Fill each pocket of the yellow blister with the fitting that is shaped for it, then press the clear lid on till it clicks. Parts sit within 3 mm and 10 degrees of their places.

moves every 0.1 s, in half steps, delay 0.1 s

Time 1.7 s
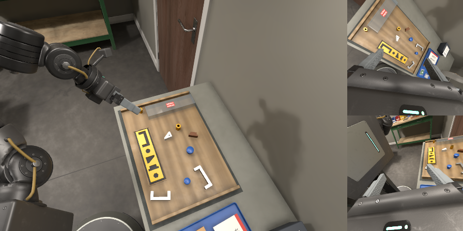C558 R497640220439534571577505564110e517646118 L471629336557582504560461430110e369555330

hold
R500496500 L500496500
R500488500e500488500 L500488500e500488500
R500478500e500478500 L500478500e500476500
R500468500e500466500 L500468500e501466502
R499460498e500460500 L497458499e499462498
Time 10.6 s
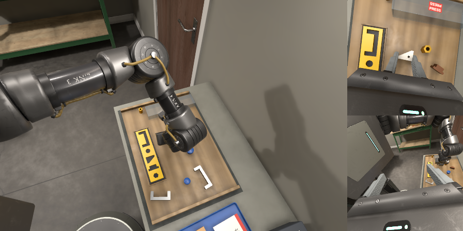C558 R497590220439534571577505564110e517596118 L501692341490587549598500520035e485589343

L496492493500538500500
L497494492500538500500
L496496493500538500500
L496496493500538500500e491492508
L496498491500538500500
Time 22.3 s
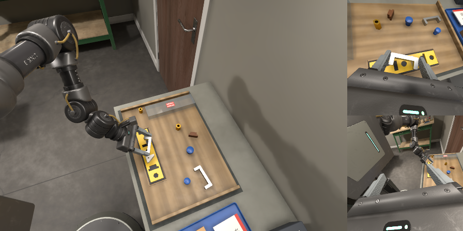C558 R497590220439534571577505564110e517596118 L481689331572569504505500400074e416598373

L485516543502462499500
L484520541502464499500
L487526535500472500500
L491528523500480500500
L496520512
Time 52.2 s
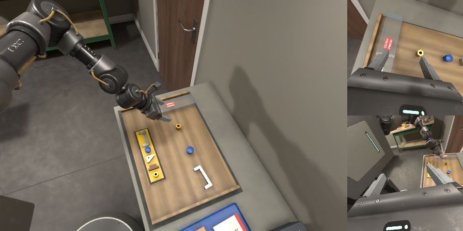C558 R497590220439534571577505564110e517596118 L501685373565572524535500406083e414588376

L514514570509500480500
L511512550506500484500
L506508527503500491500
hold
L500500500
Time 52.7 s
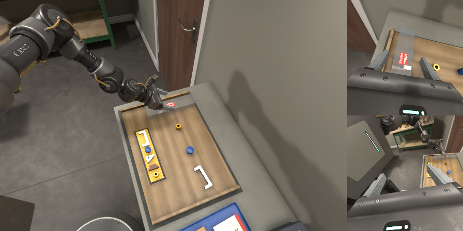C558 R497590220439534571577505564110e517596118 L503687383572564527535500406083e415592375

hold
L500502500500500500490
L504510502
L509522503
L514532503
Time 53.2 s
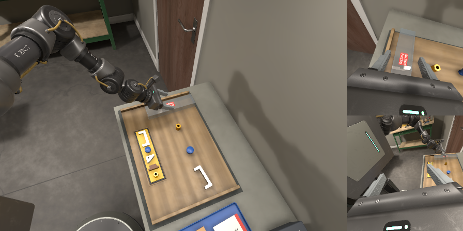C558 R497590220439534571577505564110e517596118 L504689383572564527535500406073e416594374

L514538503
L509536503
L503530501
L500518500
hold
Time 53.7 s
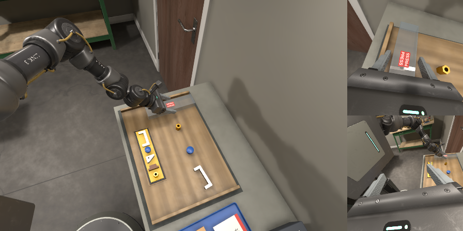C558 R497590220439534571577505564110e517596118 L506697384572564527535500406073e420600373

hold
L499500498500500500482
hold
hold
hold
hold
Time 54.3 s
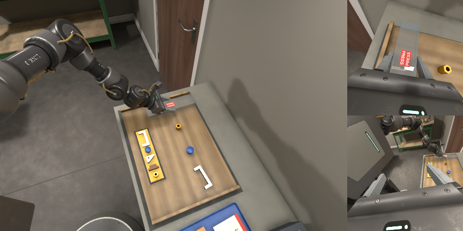C558 R497590220439534571577505564110e517596118 L506697384572564527535500406058e420600373

hold
L501476497500502500500
L499452491500506500500
L492440477500516500500
L487440458500528500500
L484454450500534500500
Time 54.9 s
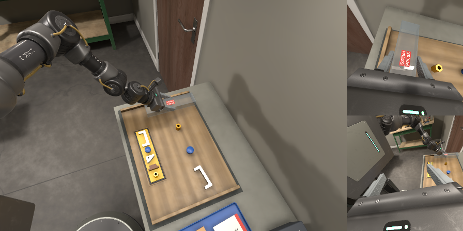C558 R498590220438534571577505564110e517596118 L505688380574564520526500404058e414591375

L485472448500538500500
L485484448499538498500
L485488448499538498500
L482490447498538501500
L481492445500538500500
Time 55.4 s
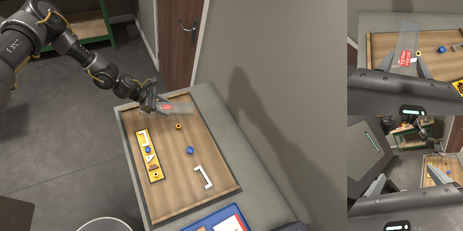C558 R498590220439534571577505564110e517596118 L501681366576564494492500400058e409586376

L481494445500538500500
L480496447500538500500
L481498448500536500500
L481500448498536501500
L481500448498538501500
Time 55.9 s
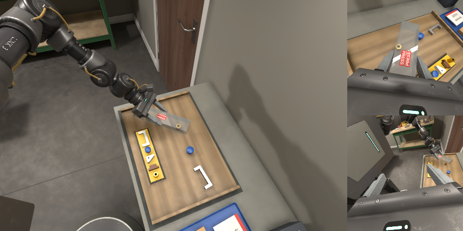C558 R497590220439534571577505564110e517596118 L496680352570564468458500409058e409585376

L481500448500538500500
L480504447500536500500
L478506448500536500500
L477508450500538500500
L476510449500538500500e526508500
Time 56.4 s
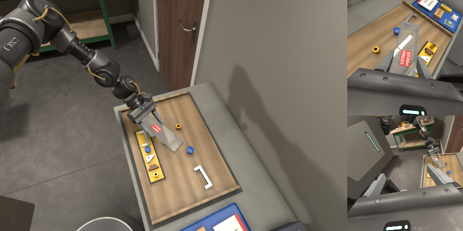C558 R497590220439534571577505564110e517596118 L489681336553564444427500432058e411586376

L478514448500538500500e528510499
L480516451500538500500
L476530451499536503500
L479538456500532500500
L485544469500524500500
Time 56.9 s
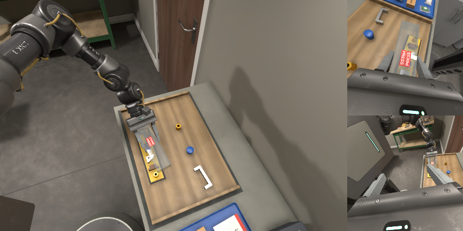C558 R497590220439534571577505564110e517596118 L484687324533564431410500457058e420592375

L491544482500514500500
L496526493
L499508498500500500497
hold
hold
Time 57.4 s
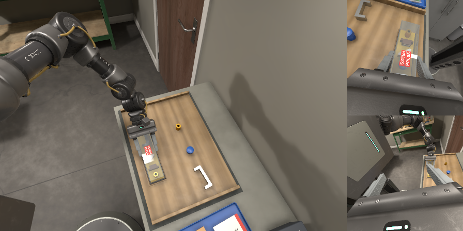C558 R497590220439534571577505564110e517596118 L482694321527564428406500465058e424596373

hold
hold
hold
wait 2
L501500502
hold
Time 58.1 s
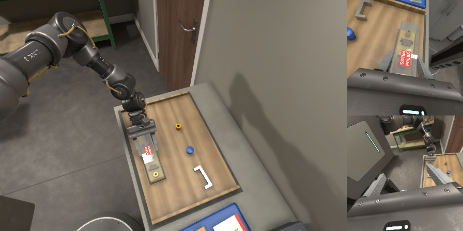C558 R497590220439534571577505564110e517596118 L482694321527564428406500465059e424596373

hold
hold
hold
L500504500
L500506500
L497504499
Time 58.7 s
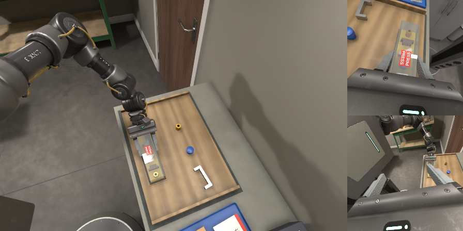C558 R497590220439534571577505564110e517596118 L482695321527564428406500465059e424597373

L497502499
L499502498
L501504497
L502506499
L500506500
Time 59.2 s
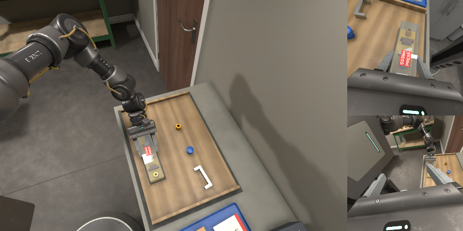C558 R497590220439534571577505564110e517596118 L482696321527564428406500465059e425597373

hold
hold
L500502500500500500511
hold
hold
hold
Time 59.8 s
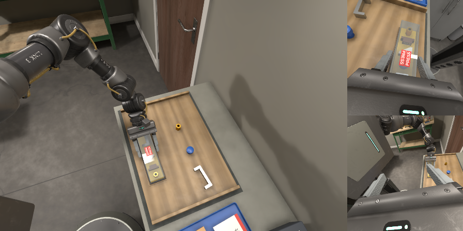C558 R497590220439534571577505564110e517596118 L482696321527564428406501465070e425598373

hold
hold
L498486501
L498472501
L500468500
L498472501
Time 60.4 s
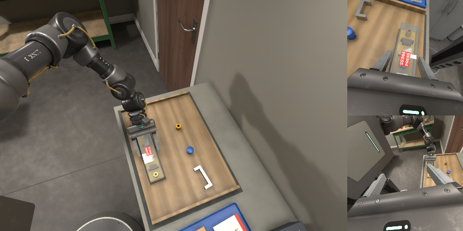C558 R497590220439534571577505564110e517596118 L482693321527564428406501465070e423595374

L498482501
L500494500499502503500
L500500500
L500500500500500500460
L500500500500500500460
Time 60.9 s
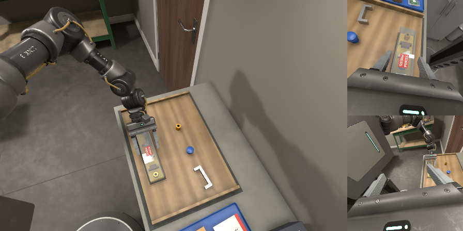C558 R498590220439534571577505564110e517596118 L482690321526564428406500466070e422593374

L500500500500500500460
L500500500500500500466
hold
hold
hold
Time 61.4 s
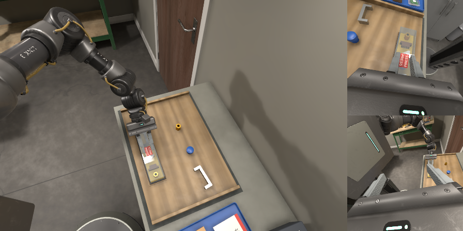C558 R497590220439534571577505564110e517596118 L482690321526564428406500466026e422593374

L499506498
L499512498
L500514500
L500514500
L498516501
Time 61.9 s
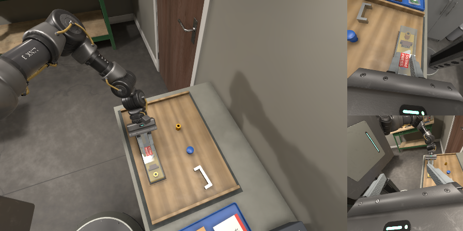C558 R497590220439534571577505564110e517596118 L482691321526564428406500466026e423595374

L498520501
hold
L498520504
hold
hold
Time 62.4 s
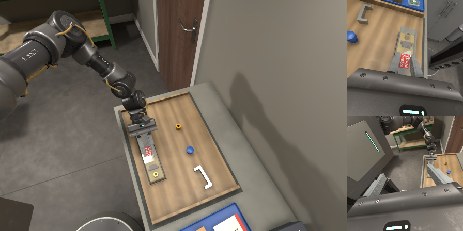C558 R497590219439534571577505564110e517596118 L483692321527563427406500466026e424595374

L495494503
L495468508504500502527
L495438525
L483424547502500499540
L471428566500500500540
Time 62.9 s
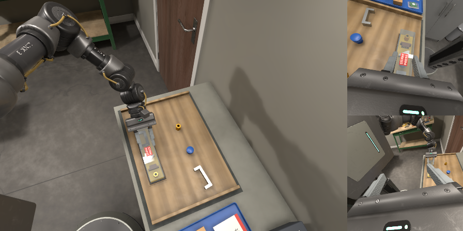C558 R498590220438534571577505564110e517596118 L480679328527564428406500466062e416587376

L468442576
L475456571
L482468557
L492484529500500500500
hold
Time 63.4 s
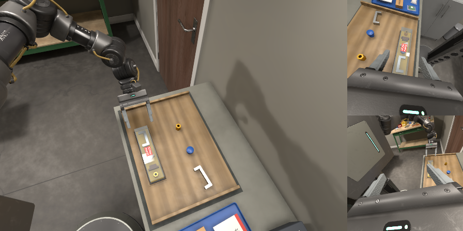C558 R497590220439534571577505564110e517596118 L474670343527564428406500465080e408580376

hold
hold
hold
hold
hold
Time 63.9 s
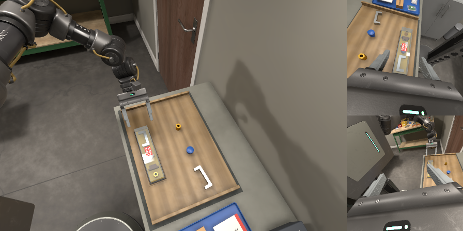C558 R497590220439534571577505564110e517596118 L474670342526564428406500466080e408580376

L500502500
hold
hold
hold
hold
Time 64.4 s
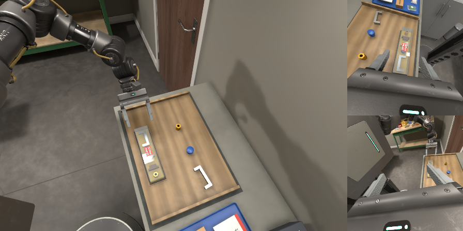C558 R497590220439534571577505564110e517596118 L474670342526564428406500466080e408580376

hold
hold
hold
hold
hold
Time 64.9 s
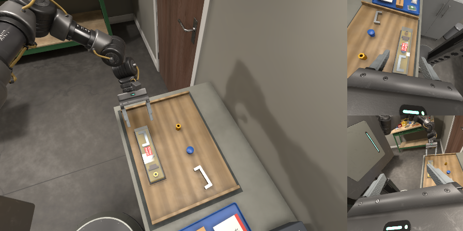C558 R497590220439534571577505564110e517596118 L474670342526564428406500466080e408580376

done
